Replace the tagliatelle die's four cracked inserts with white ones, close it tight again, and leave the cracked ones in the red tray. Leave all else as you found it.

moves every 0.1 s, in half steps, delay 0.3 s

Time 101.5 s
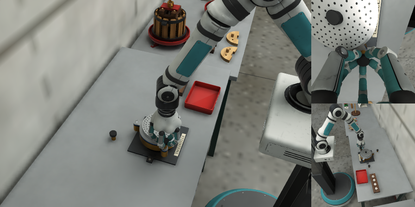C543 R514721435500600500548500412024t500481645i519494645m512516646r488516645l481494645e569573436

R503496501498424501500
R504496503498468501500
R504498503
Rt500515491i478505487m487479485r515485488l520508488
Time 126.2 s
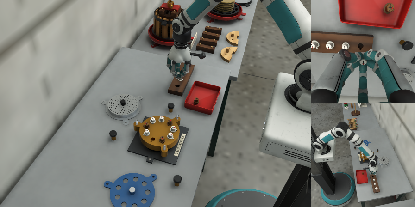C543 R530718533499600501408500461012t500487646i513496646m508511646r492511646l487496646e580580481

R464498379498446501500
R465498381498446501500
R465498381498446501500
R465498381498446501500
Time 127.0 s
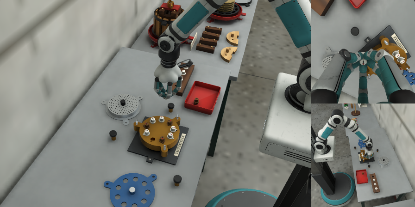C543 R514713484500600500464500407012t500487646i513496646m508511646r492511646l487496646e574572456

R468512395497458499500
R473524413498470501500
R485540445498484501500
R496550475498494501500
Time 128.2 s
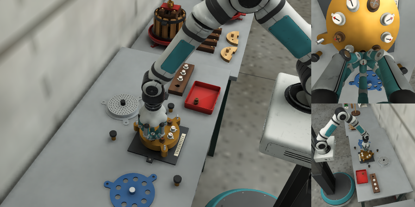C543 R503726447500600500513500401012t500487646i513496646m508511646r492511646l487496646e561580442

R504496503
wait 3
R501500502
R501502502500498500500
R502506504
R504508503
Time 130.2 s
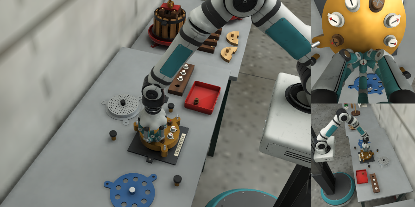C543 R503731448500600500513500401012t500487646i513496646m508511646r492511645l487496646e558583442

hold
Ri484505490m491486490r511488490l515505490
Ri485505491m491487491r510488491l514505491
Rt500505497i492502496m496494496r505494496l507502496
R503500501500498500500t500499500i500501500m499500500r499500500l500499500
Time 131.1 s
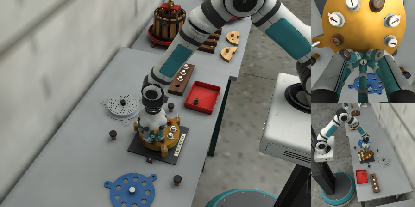C543 R503731448500600500514500401015t500485646i515495646m509513646r491512646l486495646e559583442

Rt500494500i505498500m503505500r496505501l494498500
Rt500492500i506498500m504505500r495507501l492498500
Rt500494501i505498501m503504501r495508502l494498501
Rr495508502
R503492501t500500501r499502501
R503474501r501499500
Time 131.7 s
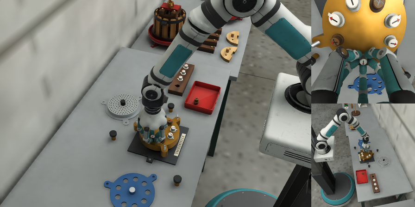C543 R503731448500600500514500401025t500479646i519494646m512517646r488516645l480493646e558583442

R505456502501504502500t500501500i499501500m499499500r501498500l502501500
R515450499501518502500t500502500i498501500m499498500r503496500
R529458496500534500500t500504498i495502498m497496498r503496498l505502498
R545484495500552500500t500501500i499500500m499500500r501499500l501500500
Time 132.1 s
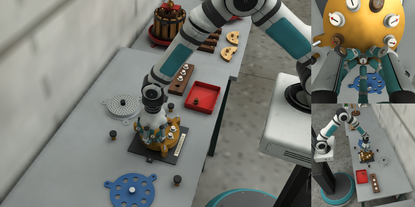C543 R503728448500600500514500401030t500478647i521493646m513518646r486520647l479493647e561580442

R549510495500556500500t500502499i498501499m498498499r502497499l503501499
R532530497500536500500t500506497i492502496m495494496r505493496l508503496
R512536498t500502501i499500501m499499501r501498501l501501501
R503534501t500502502i499500502m499499502r501498502l502501502
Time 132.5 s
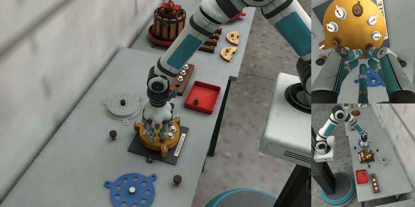C543 R510722447500600500485500401024t500480646i518494646m511516646r488517646l482494646e566575441

R501526502498500501500i500500503
R503514501t500504501i497501501m498497501r503497501l504501501
Rt500502499i499501499m499499499r502498499l502500499
Rt500505497i493502496m496494497r505493496l508502496
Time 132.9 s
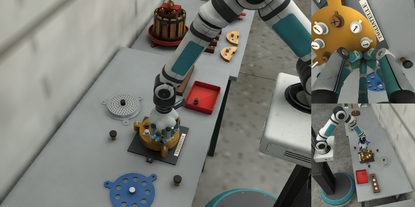C543 R512730446500600500474500403018t500483647i516495646m510514646r490514647l485495647e562579442

Rt500510494i487504492m492489492r508488491l514505491
Rt500513492i483505489m490485489r511485488l518506488
Rt500512493l517506489
R503494501r510486490
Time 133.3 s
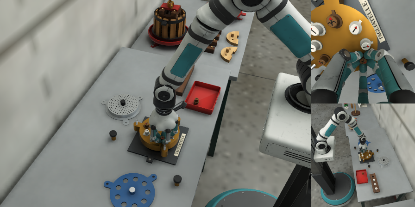C543 R512731446499600500474500403013t500485646i514495646m508512646r492512647l487496647e562579442

R503482501m490487490
R503470501r510487490
R503454501
R505446504
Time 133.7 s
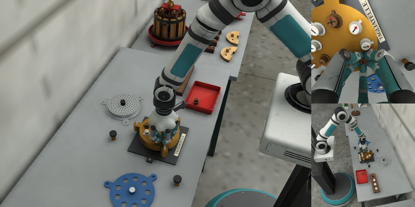C543 R512730446500600500474500403011t500486646i514496646m508511645r492511646l487496646e563578442

R509442513
R521446527
R538458555
R555474580
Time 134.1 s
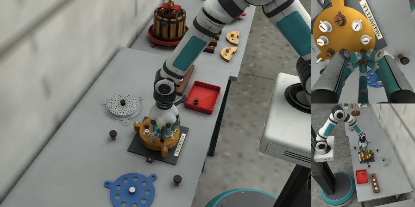C543 R512721447499600500474500403011t500486646i514496646m508511645r492511646l487496646e570572441

R563488596
R568494600
R571498601
R571498601
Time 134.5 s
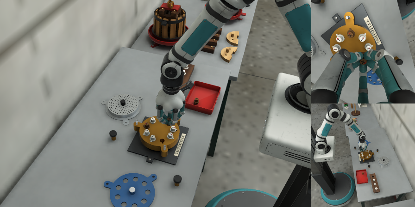C543 R521713460499600500474499403011t500486646i514496646m508511645r492511646l487496646e579566448

R571500601
R569498602
R569498602
R571498601
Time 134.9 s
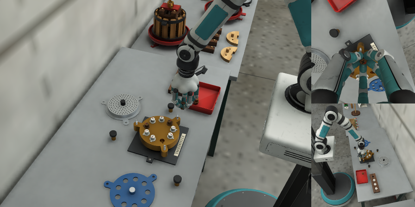C543 R536713481499600499474499403011t500486646i514496646m508511645r492511646l487496646e586564458

R571500601
R569502602
R566512601
R561528592
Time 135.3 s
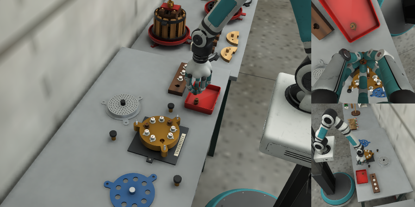C543 R550713503499600499474499403011t500486646i514496646m508511645r492511646l487496646e593565468

R550550573
R536564551
R518562527
R506546508
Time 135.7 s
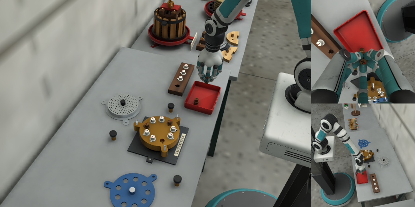C543 R564717523499600499474499403011t500486646i514496646m508511645r492511646l487496646e596570480

R503524501
R502506499502500499500
hold
hold
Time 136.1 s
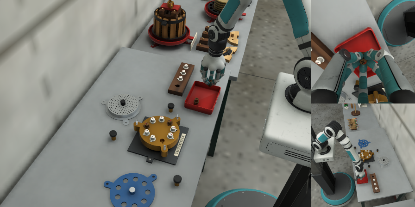C543 R567729528499600499474499403011t500486646i514496646m508511645r492511646l487496646e593577488

hold
hold
R503498496
R502498495
hold
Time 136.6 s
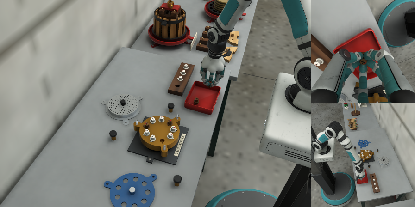C543 R567729529500600500474500403011t500486646i514496646m508511645r492511646l487496646e593577488

hold
R502502499
R503514496
R503530494
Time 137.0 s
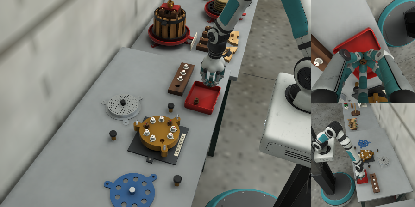C543 R567729528500600500474500403011t500486646i514496646m508511645r492511646l487496646e593577488

R503542494
R503546496t500508496i488503493m492489492r508490493l512505492
R502540499t500503499i496501498m497496498r503497498l504502498
R502528499t500499500i501500500m500501500r500501500l499500500
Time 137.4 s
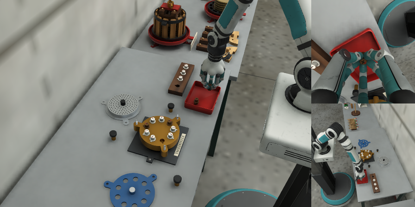C543 R567735527500600500474500403011t500486646i514496646m508511645r492511646l487496646e591580491

R502514499
Ri501500500m500501500r500500499l499500500
Rt500499500m501501500r499500500
Rt500497500i503499500m502503500r498502500l497499500
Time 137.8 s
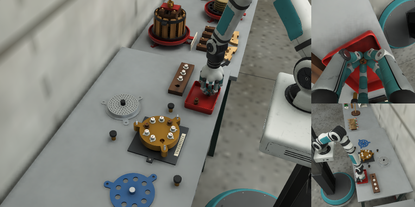C543 R567742527500600500474500403015t500485646i515495646m509512646r491512647l486495647e589585494

Rt500493500i506498500m504506501r496506500l493498500
R502494499t500498500i502499500m503503501r498503500l497499500
R502476499m502503501l498499500
R500456500500502500500t500501500m500499500
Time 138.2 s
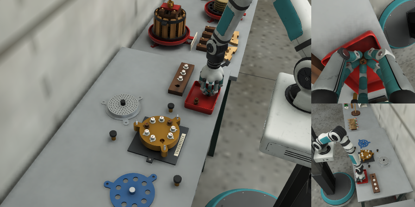C543 R567742527500600500474500403020t500481646i518495646m510514646r490514646l483495646e589585494

R493436504500508500500
R481430515500520500500i501500500
R454440533500540500500i501500500m500500501
R428458551500558500500
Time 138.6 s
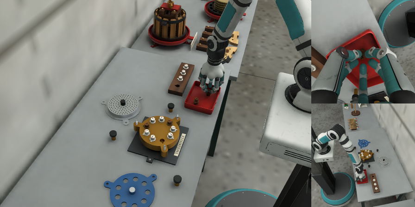C543 R567734528500600500472500404023t500481646i518494646m512516646r488516646l481494646e591580490

R412478561500568500500
R408494566500570500500
R412506561500568500500m500500499
R428514551501556502500
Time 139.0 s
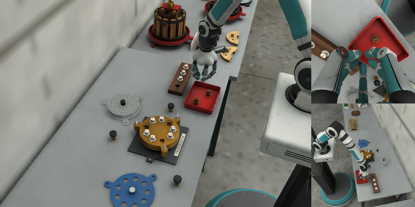C543 R553724538500600500438500422024t500481646i519494646m512516647r488516646l481494646e588580488

R452522534501534502500
R473522518501516502500
R490512507501506502500
hold
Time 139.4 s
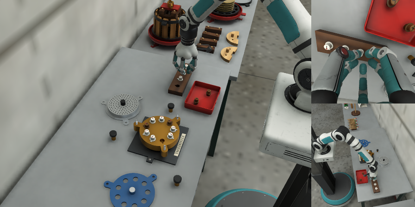C543 R537727549500600500412500452023t500481646i519494646m512516646r488516646l481494646e581591493

hold
hold
R501512497
R501526497
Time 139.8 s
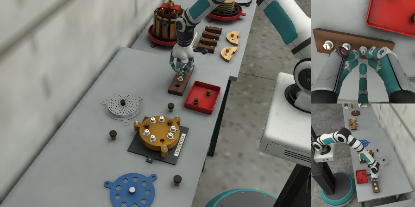C543 R536729550500600500411500454023t500481646i519494646m512516646r488516646l481494646e580593494

R502536499
R502538499t500501500i499500500m499499500r501499500l501501500
R502534499t500504500i496501500m497497500r503496500l504502500
R502524499
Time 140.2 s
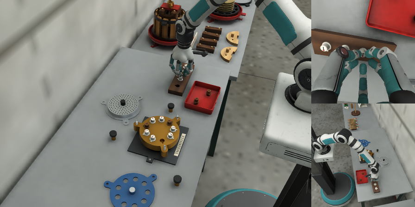C543 R536734550500600500411500454023t500481646i519494646m512516646r488516646l481494646e579596496

R502510499t500504500i496501500m497497500r503496500l505501500
Rt500504500i496501500m497496500r503496500l505501500
Rt500500501i496501500r500500501
Rt500504497i494502496m497495496r504495496l506502496
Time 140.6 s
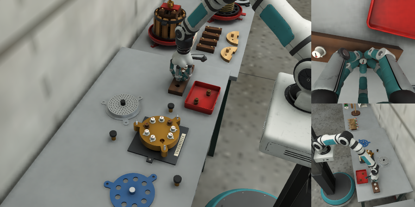C543 R536740550500600500411500454016t500484646i516495646m509513646r491512647l485495647e577600497

Rt500509494i488504492m493490492r508489491l513504491
Rt500513492i483506489m490486489r511485488l517506488
R501496497t500511493
R501484497t500511494i484505490r509486490
